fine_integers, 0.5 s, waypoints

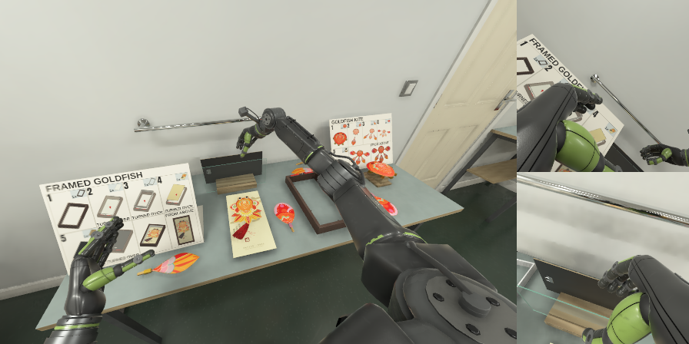R 706 -280 230, 10 46 -88, 97 -23 -1, 59, tips 15 10 124, 21 83 126, 4 85 125, -12 85 122, -27 86 110. L 424 107 255, 47 -88 10, -83 -48 -29, 96, tips 15 12 123, 21 -106 124, 4 -106 125, -13 -107 122, -28 -104 102. Base. Camera 99 -42 603, 70 -37 -60, -47 -88 0
70627,-27976,23023,-21780,-17225,-5346,5912,1513,969,12434,2099,8267,12552,404,8494,12535,-1246,8523,12170,-2711,8632,10957,42371,10672,25483,13909,-11395,18354,9600,1504,1196,12309,2112,-10564,12424,396,-10617,12530,-1257,-10692,12154,-2815,-10436,10223,0,0,0

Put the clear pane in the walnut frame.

72024,-28319,20019,-21870,-17300,-5325,4341,1513,1900,12443,2099,7577,12564,405,7605,12539,-1244,7620,12175,-2776,7850,10954,42343,10677,25502,13888,-11407,18372,9600,1503,1195,12310,2112,-10563,12425,396,-10616,12531,-1257,-10692,12153,-2815,-10436,10223,-16,1,-1
